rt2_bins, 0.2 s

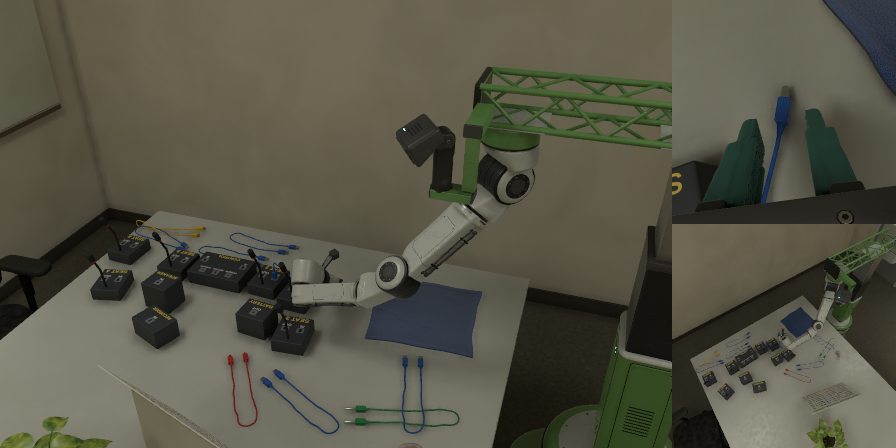R 822 -78 61, -16 -71 -69, -98 22 0, 34. Base. Camera 149 1478 1314, 34 -79 -51, -92 -38 -3

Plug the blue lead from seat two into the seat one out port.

0 128 128 127 128 128 128 163 128 128 128
